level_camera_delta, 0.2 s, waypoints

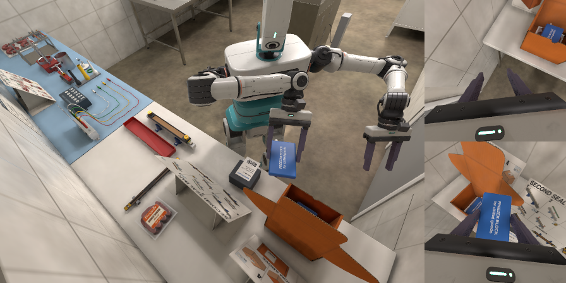R 185 643 381, -13 79 -60, -98 0 22, 90. L 570 770 385, -1 85 -52, -100 3 7, 69. Base. Camera 975, -9 81 58, 99 11 0

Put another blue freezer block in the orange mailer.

R500499500500500500490 L464498460492508499466 B500500500
